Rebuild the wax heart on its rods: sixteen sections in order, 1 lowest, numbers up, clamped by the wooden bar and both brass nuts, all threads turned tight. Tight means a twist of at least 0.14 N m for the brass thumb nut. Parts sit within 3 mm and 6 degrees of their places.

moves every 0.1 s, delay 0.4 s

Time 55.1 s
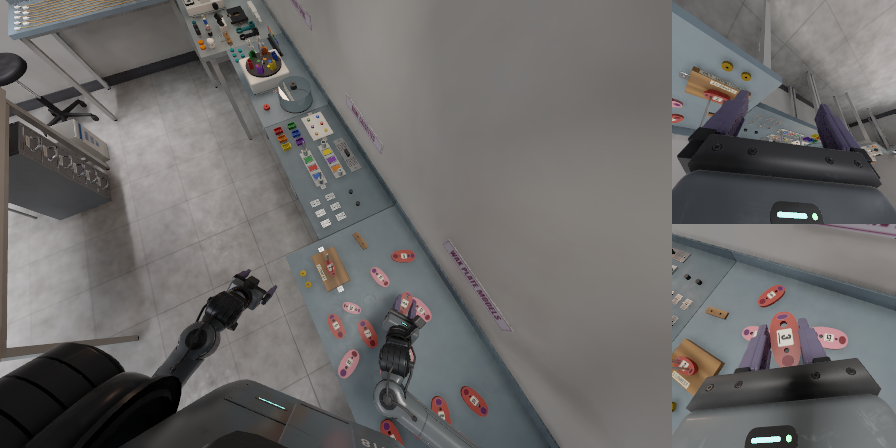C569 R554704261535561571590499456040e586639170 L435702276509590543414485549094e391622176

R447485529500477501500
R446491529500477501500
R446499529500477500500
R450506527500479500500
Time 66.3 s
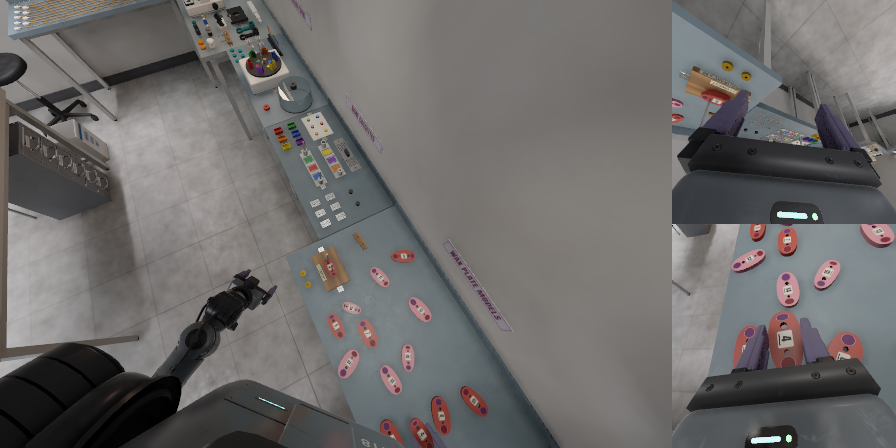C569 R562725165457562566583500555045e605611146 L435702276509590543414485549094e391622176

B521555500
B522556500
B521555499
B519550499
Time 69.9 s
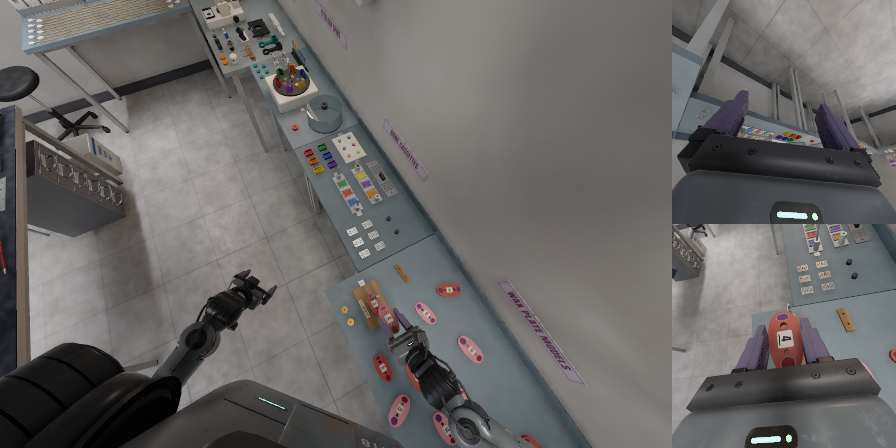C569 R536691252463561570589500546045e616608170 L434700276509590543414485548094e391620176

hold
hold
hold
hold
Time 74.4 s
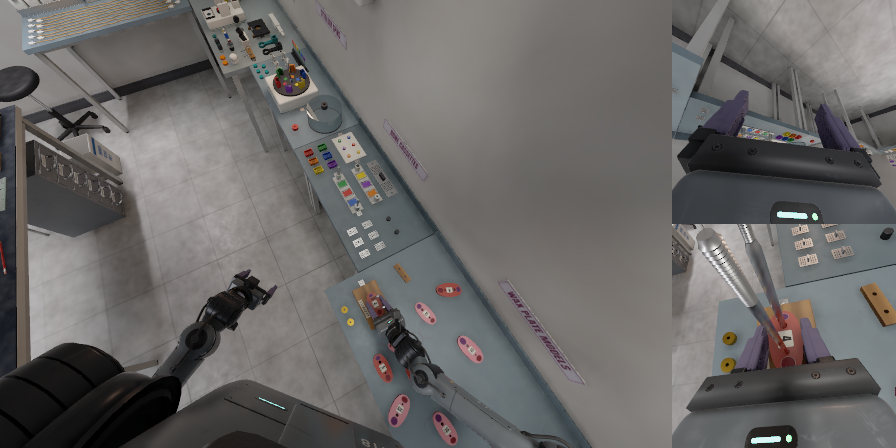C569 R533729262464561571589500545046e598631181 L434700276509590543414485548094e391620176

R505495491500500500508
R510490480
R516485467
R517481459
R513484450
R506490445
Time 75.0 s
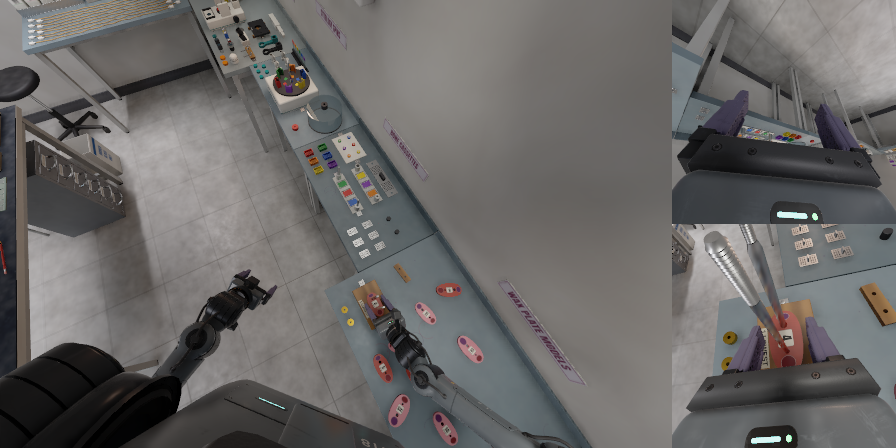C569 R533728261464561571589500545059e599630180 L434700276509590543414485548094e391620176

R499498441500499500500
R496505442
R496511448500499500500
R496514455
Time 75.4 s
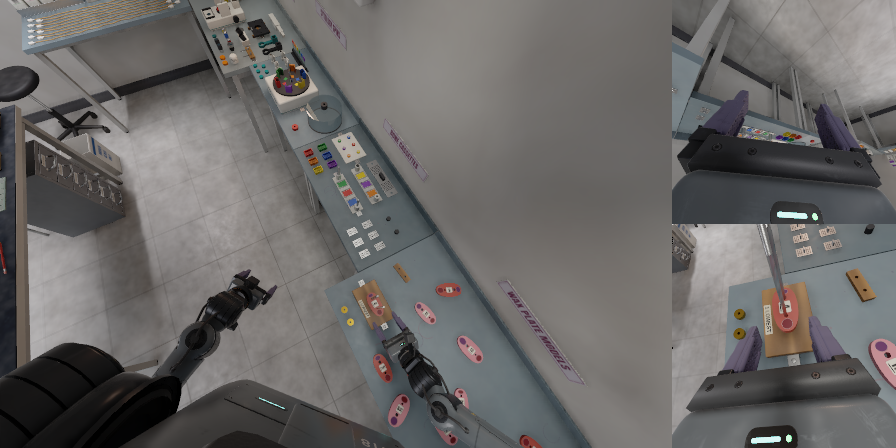C569 R540722243465562570589500545067e607621170 L434700276509590543414486548094e391620176

R496513467
R498510478
R499505490
R500501497
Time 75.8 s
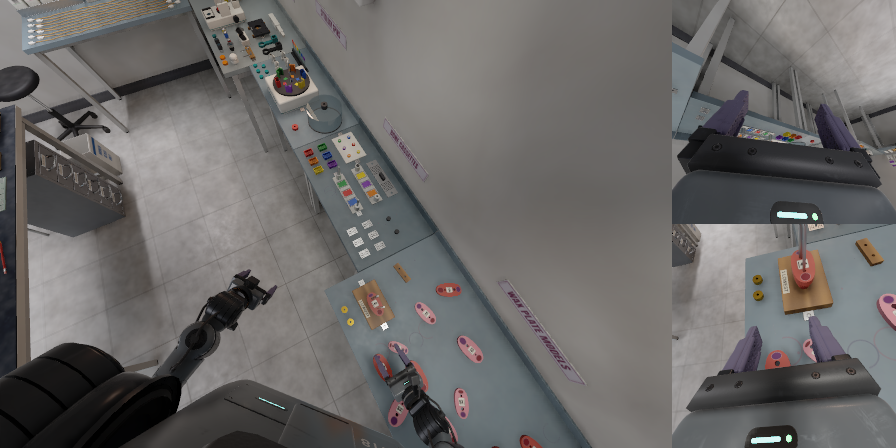C569 R539723218464562570589500546067e606618160 L434700276509590543414485548094e391620176

R500500500
R500500500500499500500
hold
R501502500
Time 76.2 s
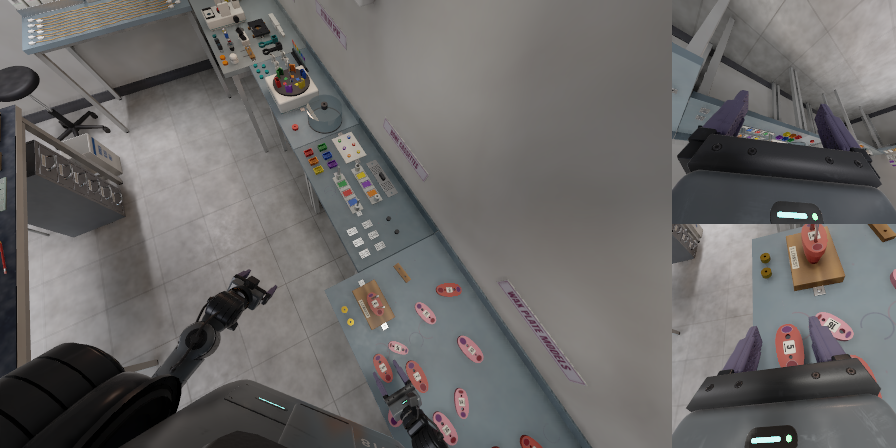C569 R538727207463562570589500546067e602619157 L434700276509590543414485548094e391620176

R500509500
R500518501
R500524501
R500525501500500500460
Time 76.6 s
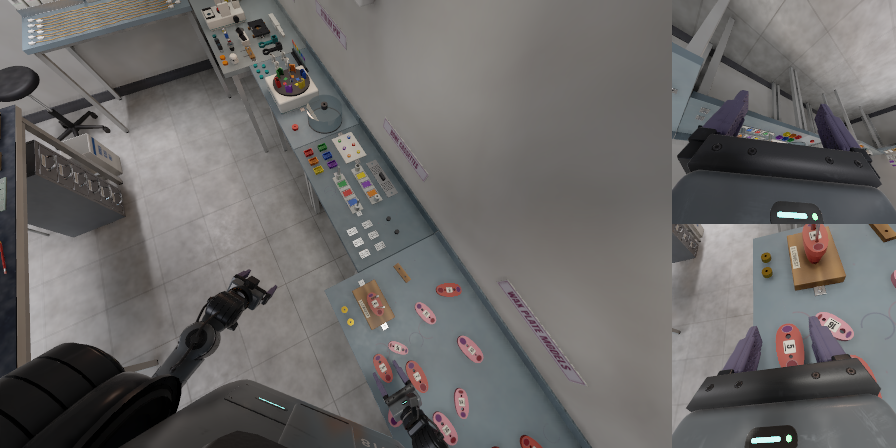C569 R538727207463562569588500547067e603619157 L434700276509590543414485548094e391620176

R500521500500500500460
R500515500500500500460
R500508499
hold
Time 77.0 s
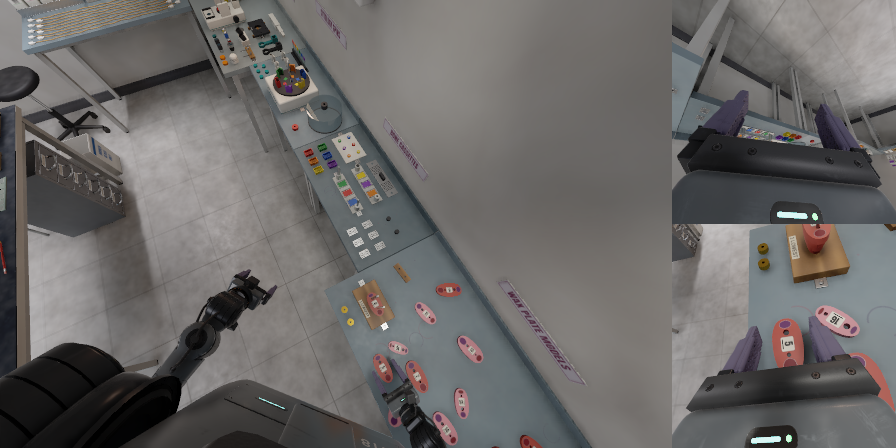C569 R539734208463561570588500547067e598624158 L434700276509590543414485548094e391620176

R499501500499500500460
R499501500499500500490
R499501500499500500490
R499501500499500500490
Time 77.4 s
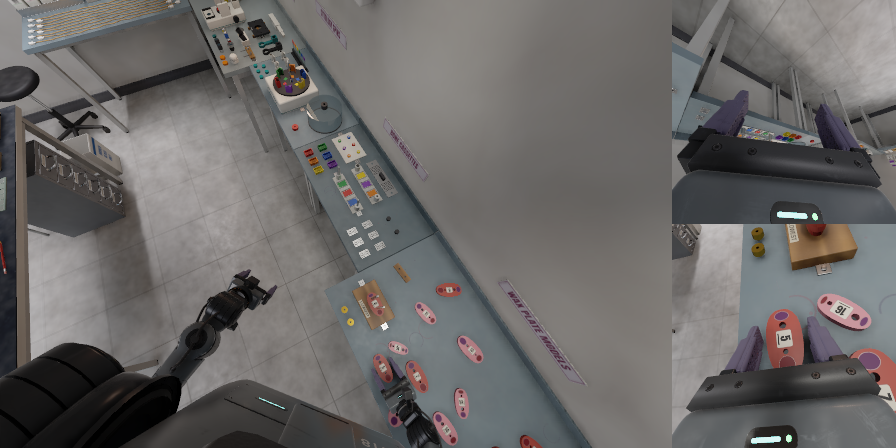C569 R539741208463561570588500547063e593628158 L434700276509590543414485548094e391620176

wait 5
R499490500
R499477502
R500462507e527478502
R500453513
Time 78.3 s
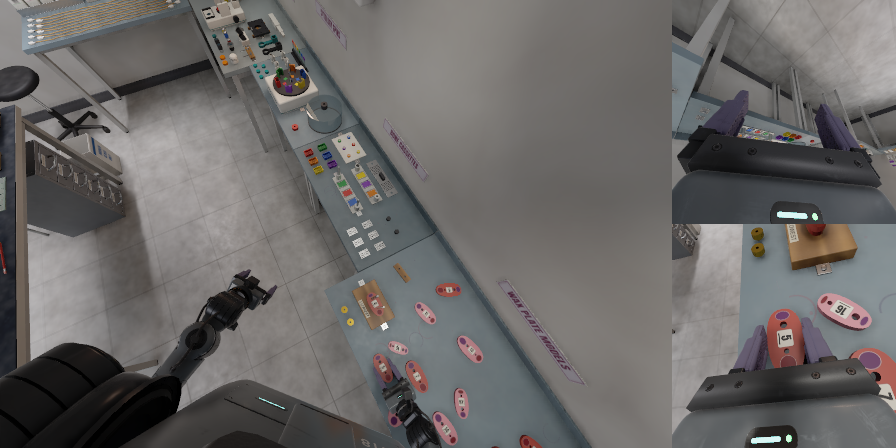C569 R539741208463561570589500547049e593628158 L434700276509590543414485548094e391620176

R499449521501500500500
R497449528
R496451533
R496452537
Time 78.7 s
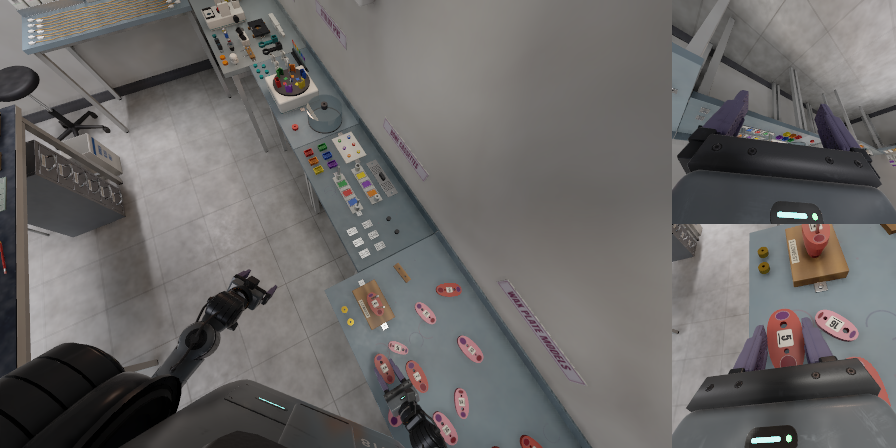C569 R538731209463562569588500547049e600622158 L434700276509590543414485548094e391620176

R496454539
R496458541
R495470547501501500500
R494483552
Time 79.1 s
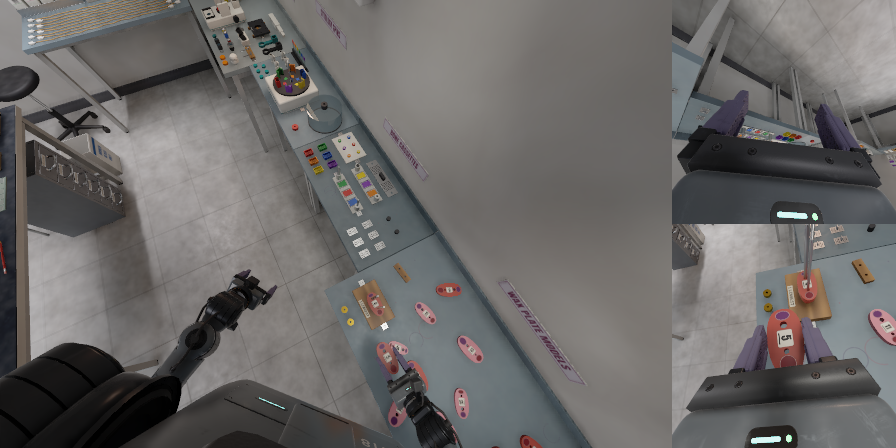C569 R537709220463562570588500547049e612610160 L434700276509590543414485548094e391620176

R493497552
R495506547500501501500
R497508535
R498506523
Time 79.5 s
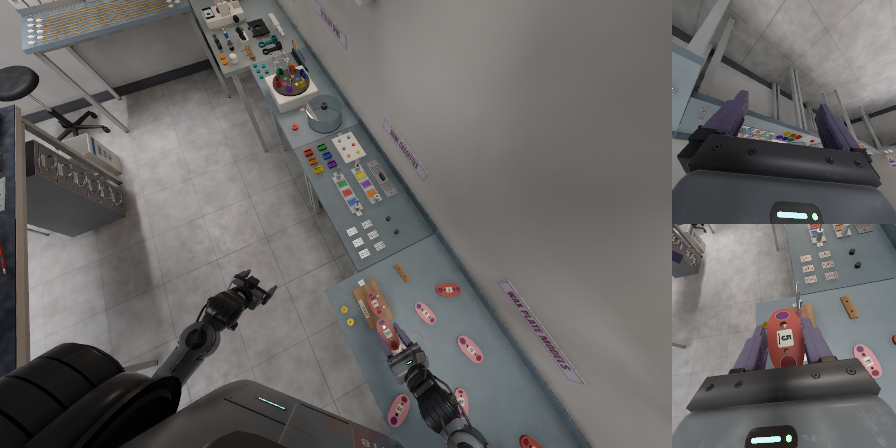C569 R535692239464562570589500546049e617605165 L434700276509590543414485548094e391620176

R500503511
hold
hold
hold
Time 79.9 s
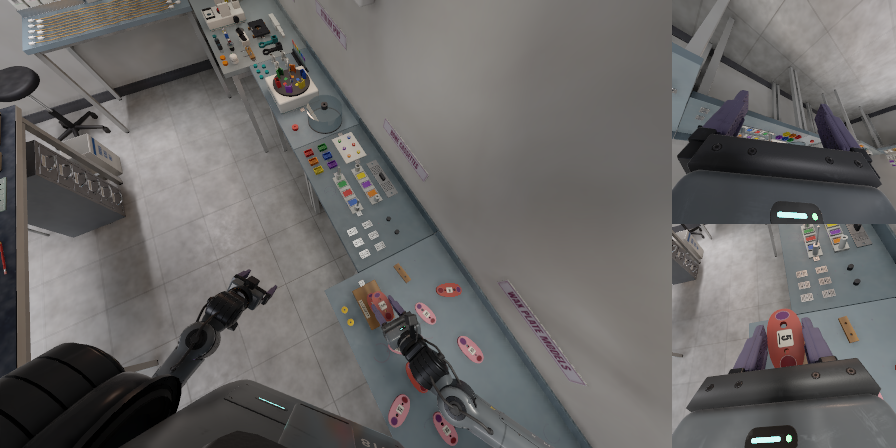C569 R533693260464561571589500545049e614613173 L434700276509590543414485548094e391620176

R500501500
R500502500
R500503499
R500504499
R500505500
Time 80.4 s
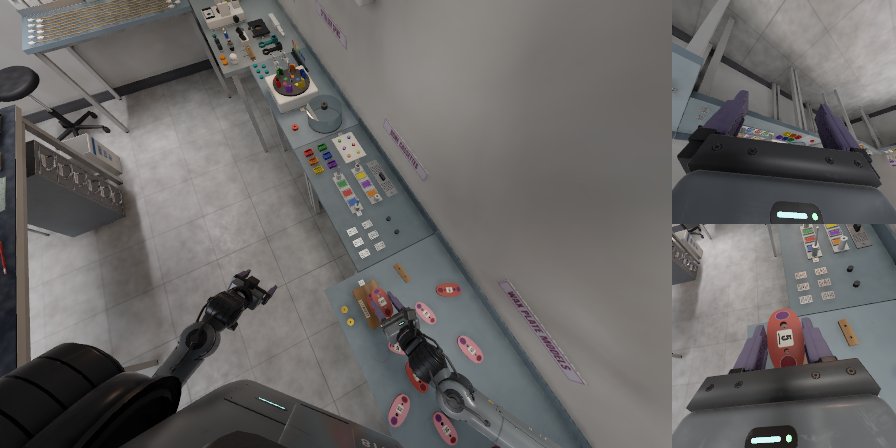C569 R533693262464561571589500545049e613614175 L434700276509590543414485548094e391620176

R499504500501500499500
R499505499503500498500
R500505498504500498500
R500505499505500499500
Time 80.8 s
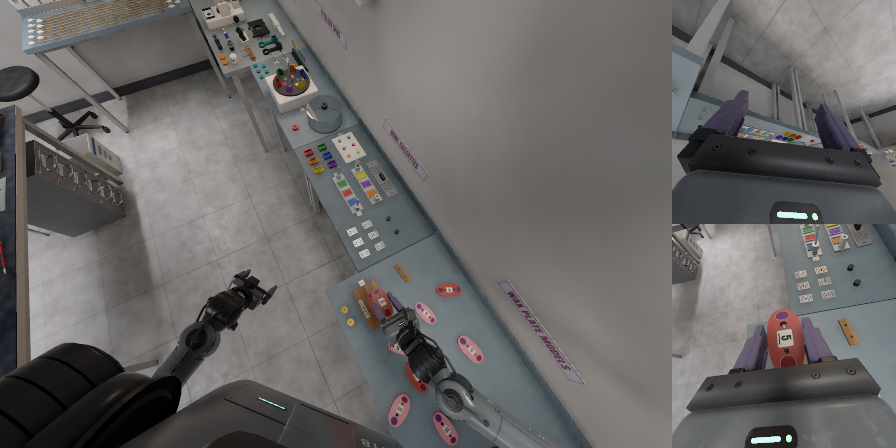C569 R533694262464561571589500545049e613615175 L434700276509590543414485548094e391620176

R500505498504500499500
R500505498503500499500
R500505498502500499500
R500505498
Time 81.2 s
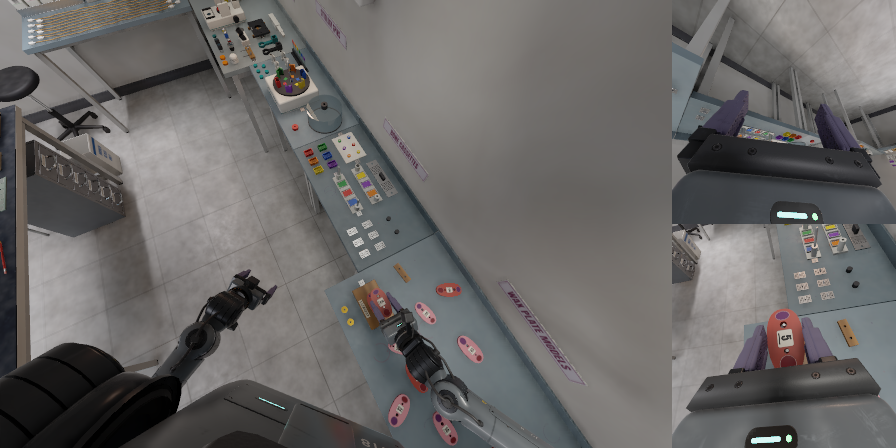C569 R533696262465559573589497545049e611617174 L434700276509590543414485548094e391620176

R500506498499500500500
R500506499
R501506499497500501500
R501505499495500501500
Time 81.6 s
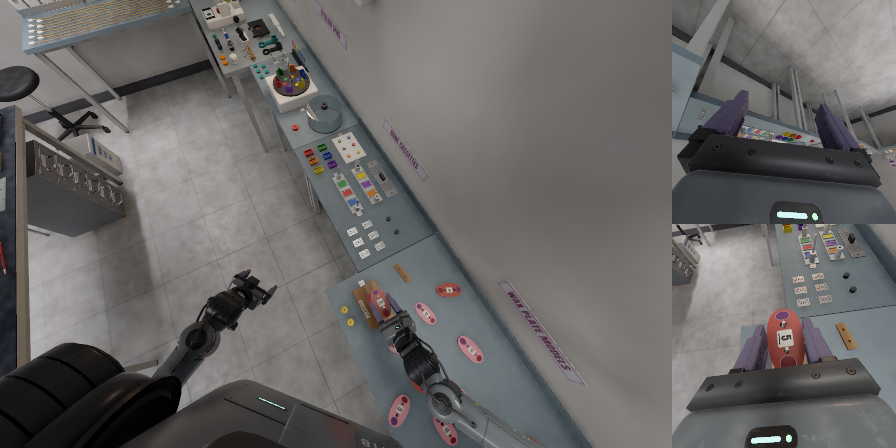C569 R532698261466555576589493545049e609619174 L434700276509590543414485548094e391620176

R501503499495500501500
hold
R501501499
hold
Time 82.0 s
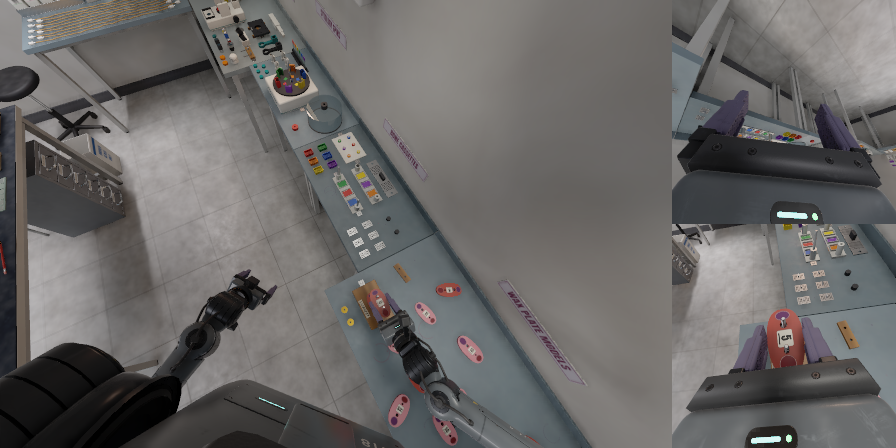C569 R532701261466556576589494545049e609620174 L434700276509590543414485548094e391620176

R501502499
R501512500498500500500e499503506
R500523500496500501500
R500531500
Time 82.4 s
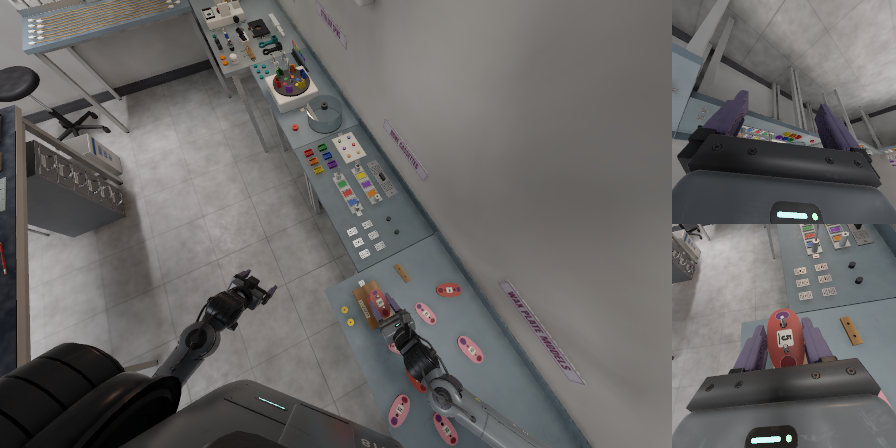C569 R533702261465559573589497545049e609619175 L434700276509590543414485548094e391620176

R500535500
R500536500499500500500
R500534500
R500526500
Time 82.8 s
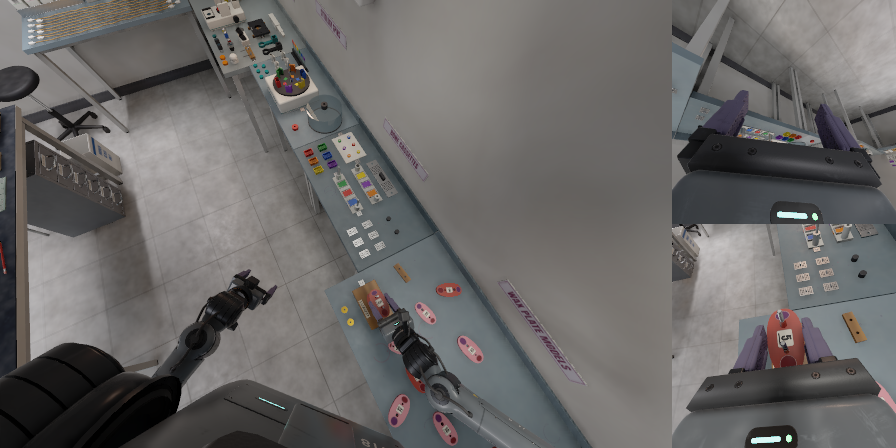C569 R533707262465561571589499545049e608621177 L434700276509590543414485548094e391620176

R500517499500500500514
R500509499
hold
hold
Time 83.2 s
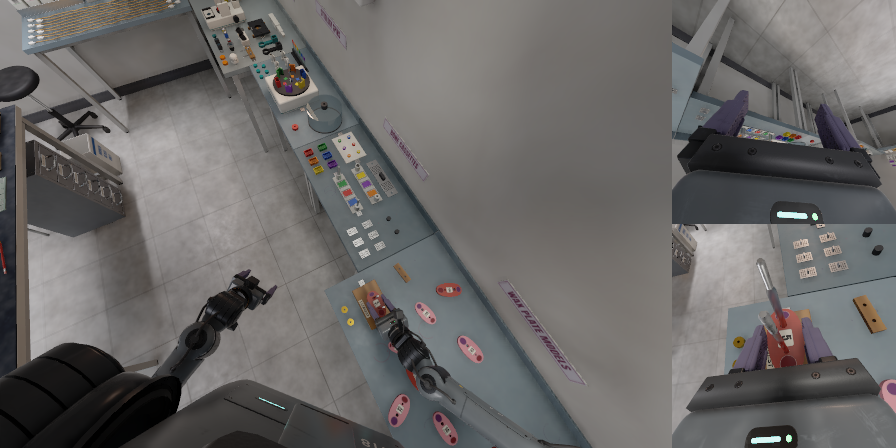C569 R533722262464561570589500545049e602628180 L434700276509590543414485548094e391620176

hold
hold
hold
hold
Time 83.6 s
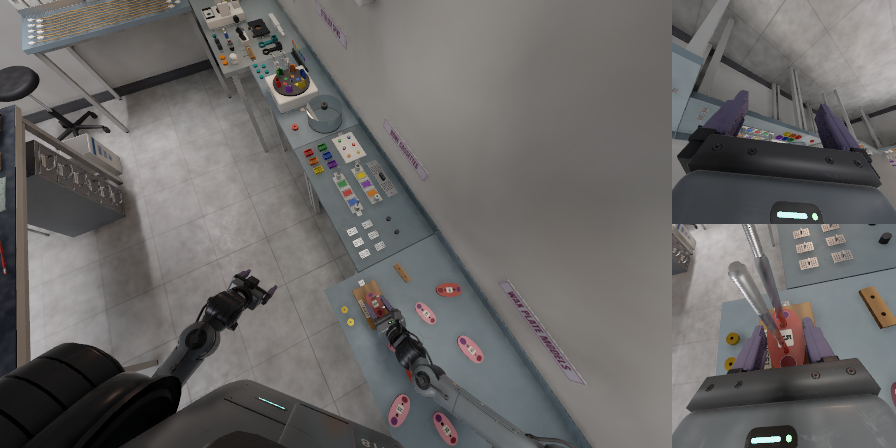C569 R533727262464561570589500545051e599630180 L434700276509590543414485548094e391620176

R505495491500500500508
R511489480
R520484469500502500500
R527480467500506500500
R535485482500516500500
R542492501500526500500
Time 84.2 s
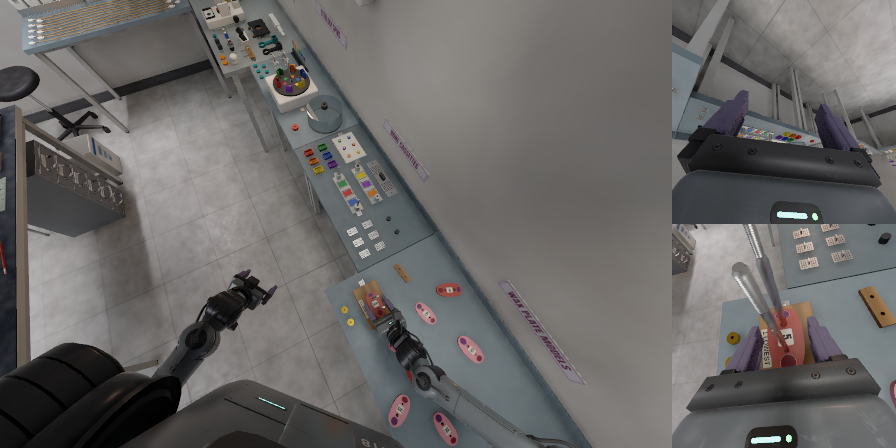C569 R533726260464561570589500545063e600629179 L434700276509590543414485548094e391620176

R542498514500531500500
R542500518501532500500
R542501519500532500500
R542502518500532500500
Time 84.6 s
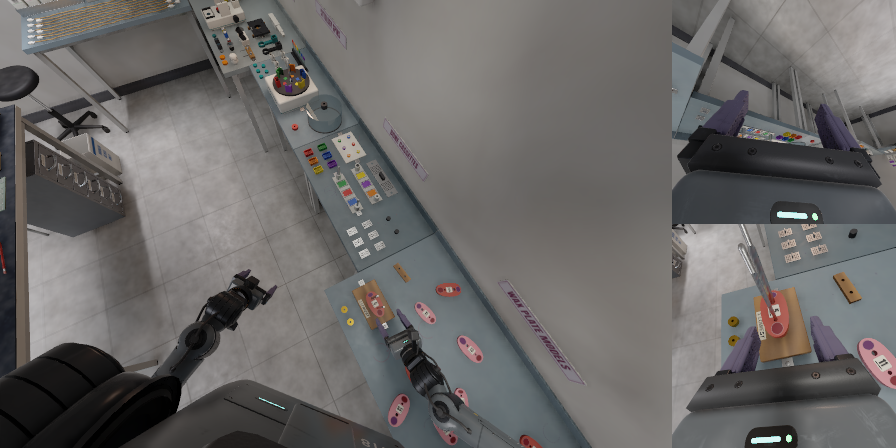C569 R545719249473562574594500534071e607621170 L434700276509590543414486548094e391620176

R541503518500533499500
R541504516500533499500
R540504516500532500500
R541505515500532500500
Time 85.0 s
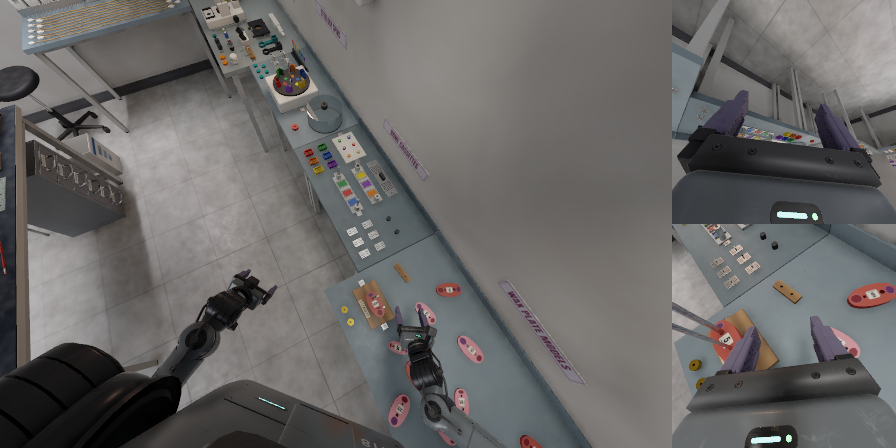C569 R564719255509562578599500489071e601625167 L434700276509590543414485548094e391620176

R540506515500532500500
R539507514499532500500
R539508514499532500500
R538509514500532500500
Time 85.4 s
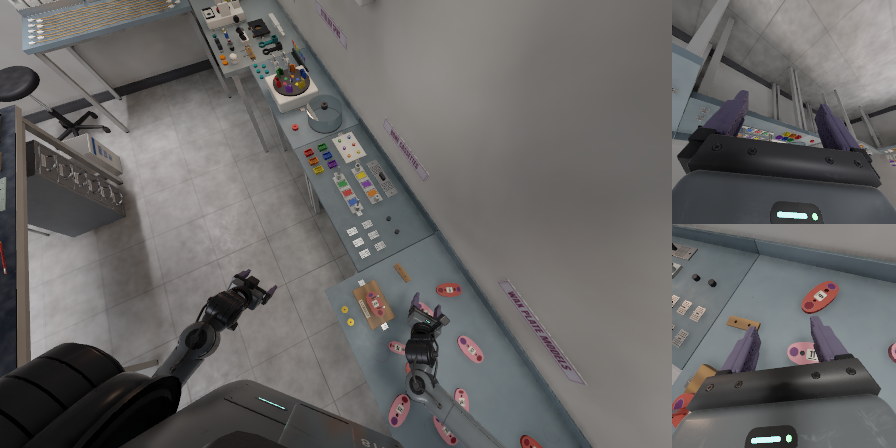C569 R582720262544561565583500444071e591634170 L434700276509590543414485548094e391620176

R534509512500530500500
R529509510500526500500
R521506508500520500500
R513504505499513500500
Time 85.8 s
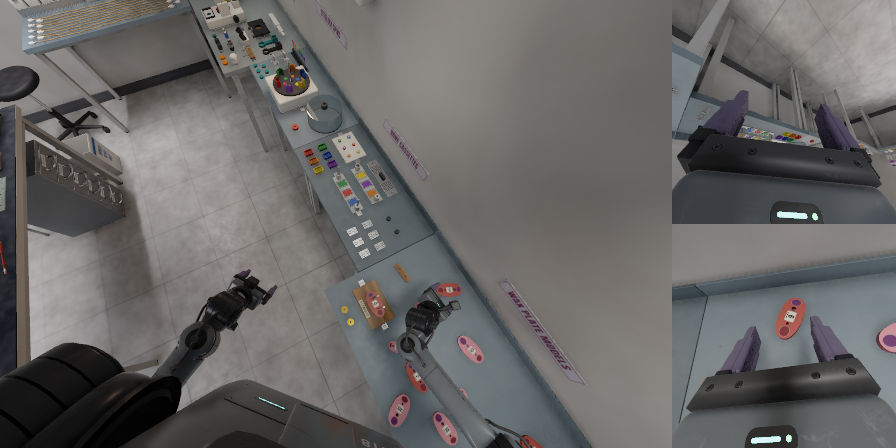C569 R599723268569562537548500412071e578642182 L434700276509590543414485548094e391620176

R506502502499507500500
R502501500
hold
hold
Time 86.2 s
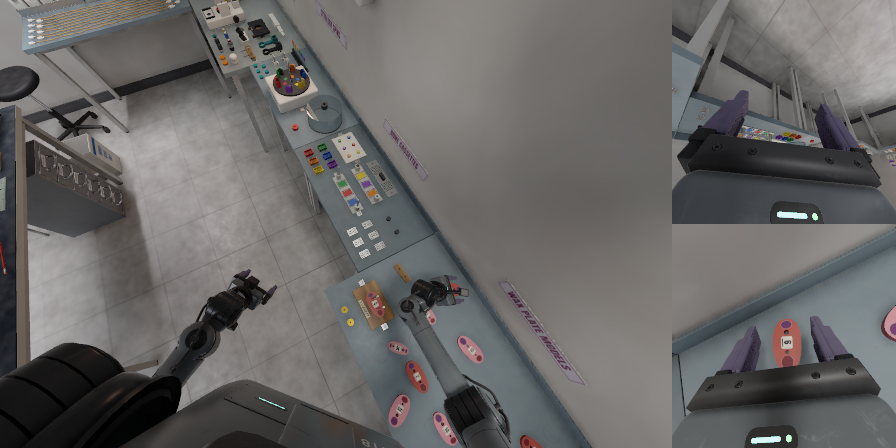C569 R612727273579561509511500401071e567645202 L434700276509590543414485548094e391620176

R500509501
R500519501
R499524501
R499525501500500500460
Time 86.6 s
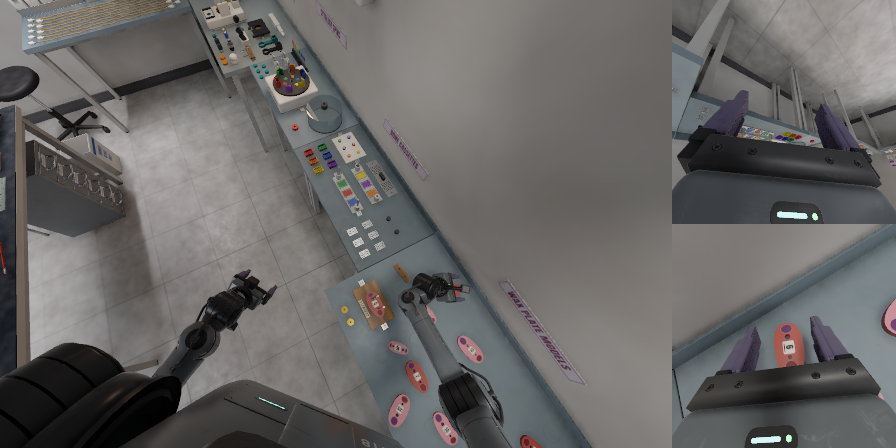C569 R614727273579561503504500400071e566644206 L434700276509590543414485548094e391620176

R500521500500500500460
R500515500501500501460
R500508500
hold
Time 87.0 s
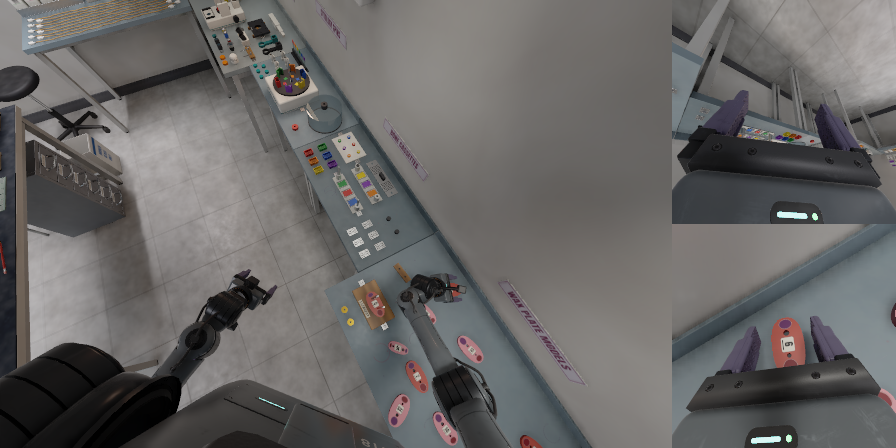C569 R614734274579561503505500400071e562644211 L434700276509590543414485548094e391620176

R500501501500499500460
R500501501500499500490
R500501500500500500490
R500501500500500500490
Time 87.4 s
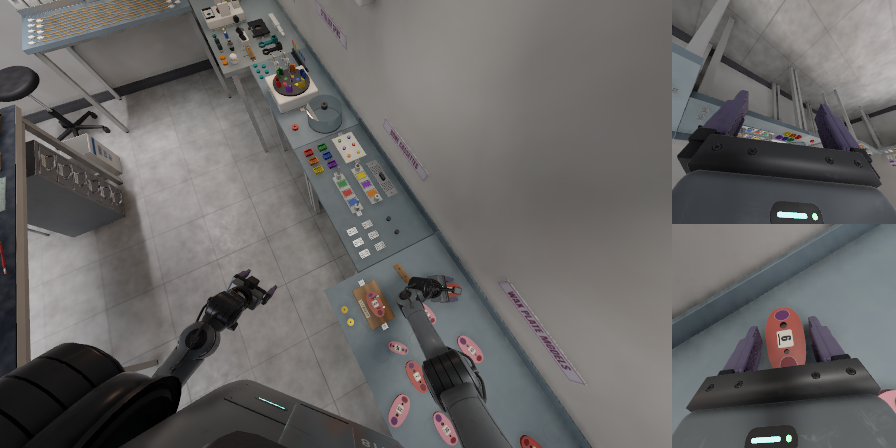C569 R614740273579561503504500400059e558642218 L434700276509590543414485548094e391620176

hold
hold
hold
hold
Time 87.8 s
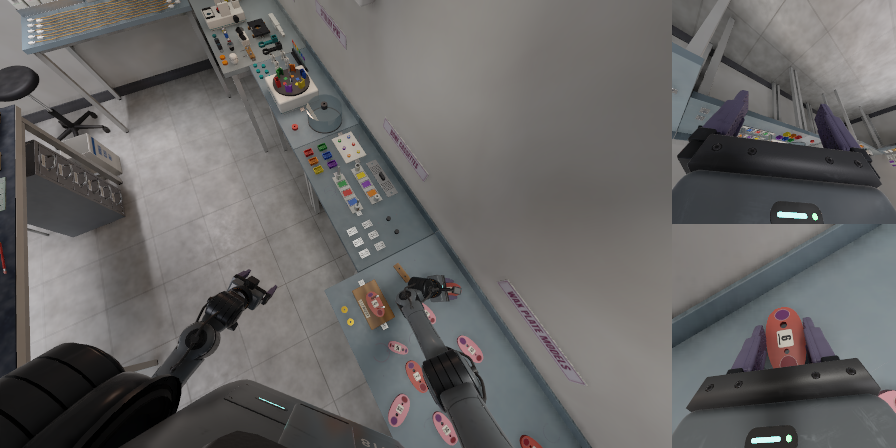C569 R614740274579561504505500400052e557642218 L434700276509590543414485548094e391620176

hold
R499490501500499500500
R498478501500497500500
R495467499500494500500
R490460498500490500500
R482460498500483500500
R473463498500475499500
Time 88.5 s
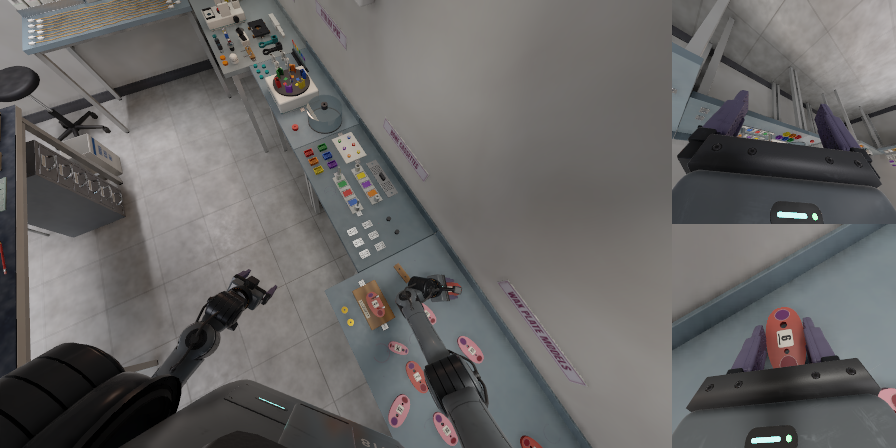C569 R613737274579562504506500400052e559643215 L434700276509590543414485548094e391620176

R467468498500470499500
R464472498500469500500
R464474498500469500500
R463475497500468500500
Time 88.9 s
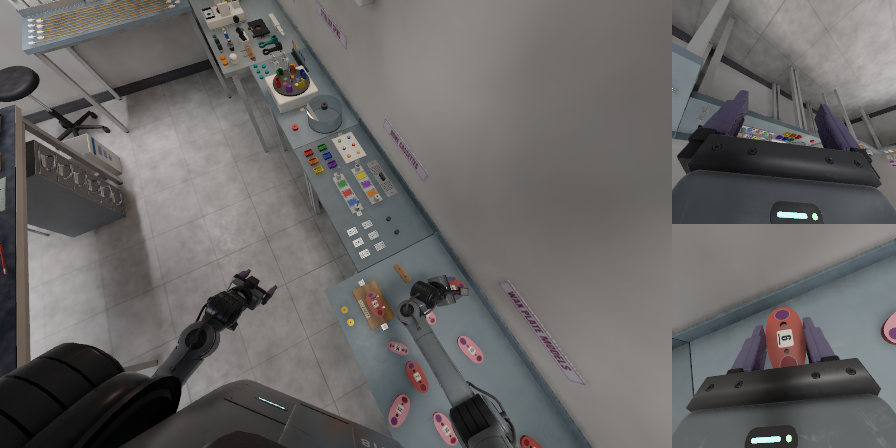C569 R607721274576562520526500403052e571645196 L434700276509590543414485548094e391620176

R462475497501468500500
R462475496501469500500
R461475496500469500500
R461475495500468500500
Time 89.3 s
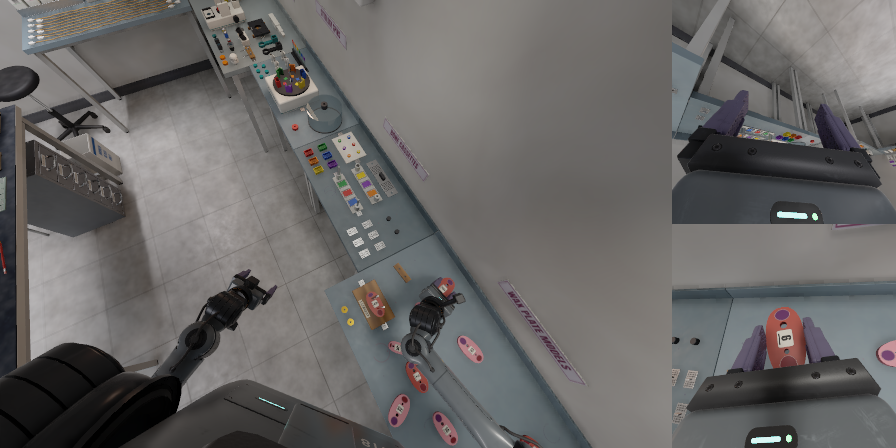C569 R592709273559562552566500425052e586638178 L434700276509590543414485548094e391620176

R460476494500468500500
R459477493500468500500
R454483491500468501500
R447491489500469501500
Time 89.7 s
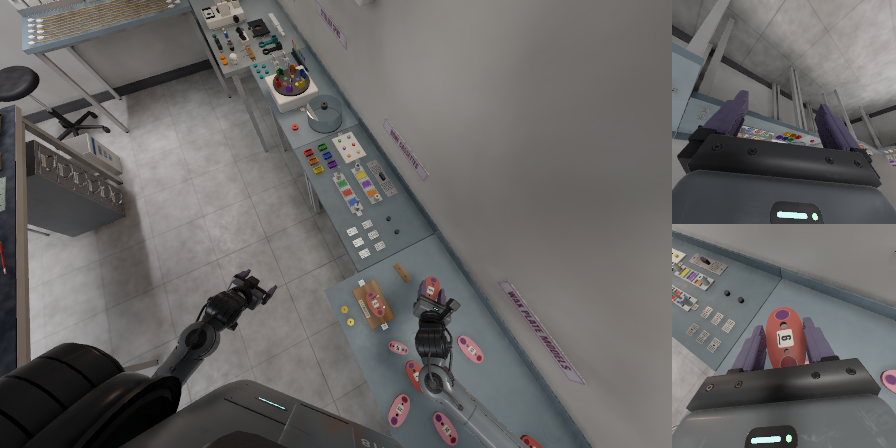C569 R575698271529562573593500463052e600626169 L434700276509590543414485548094e391620176

R444500487500472500500
R446507487500476500500
R457509490500481501500
R470507493500487501500
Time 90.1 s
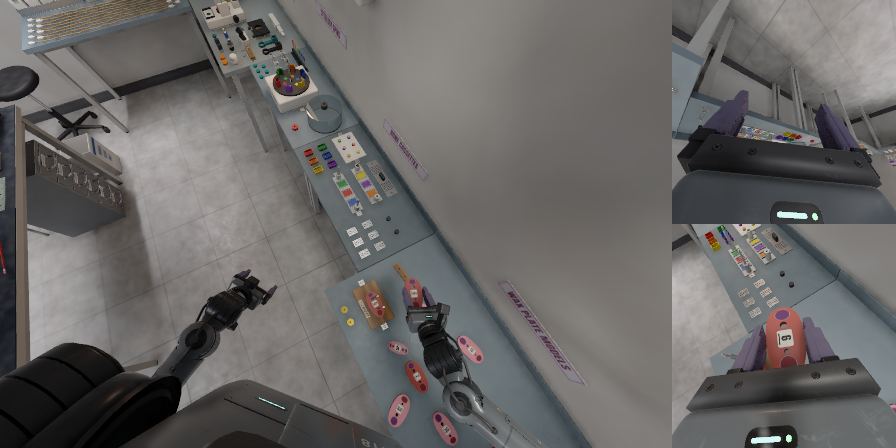C569 R559690268497562579600500504052e612613168 L434700276509590543414485548094e391620176

R484504496500493500500
R493502498
hold
hold
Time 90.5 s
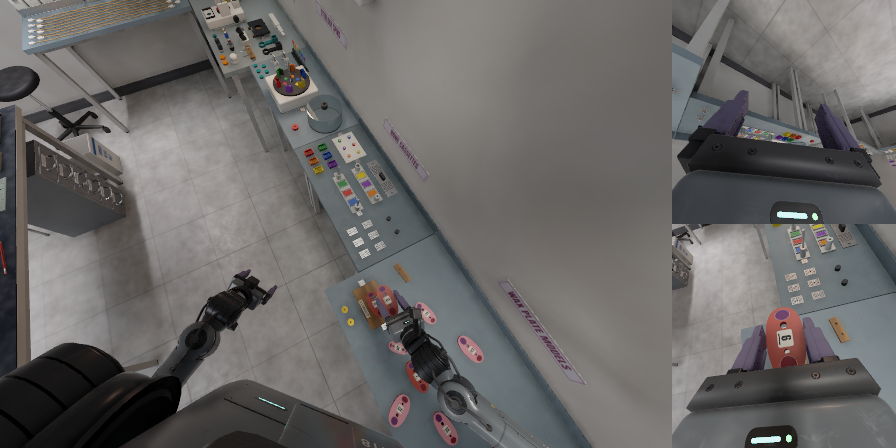C569 R536692263468561572591500541052e612615170 L434700276509590543414485548094e391620176

hold
R501500500
R501502500
R501504500
R500505499
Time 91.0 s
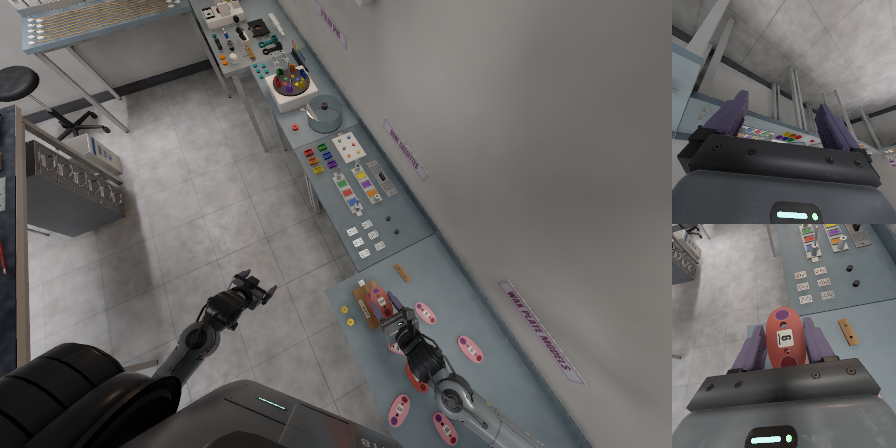C569 R532693262465561571590500544052e611616171 L434700276509590543414485548094e391620176

R500505499501500499500
R500504499503500499500
R500504499504500499500
R500505499504500498500
R500505499504500498500
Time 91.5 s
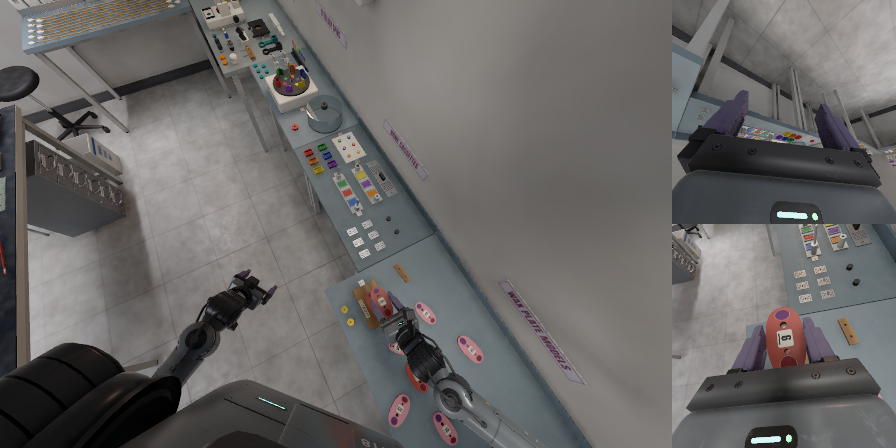C569 R533695262465561571590500544052e611617171 L434700276509590543414485548094e391620176

R500505498503500499500
R500505498502500499500
R500505498
R500505499
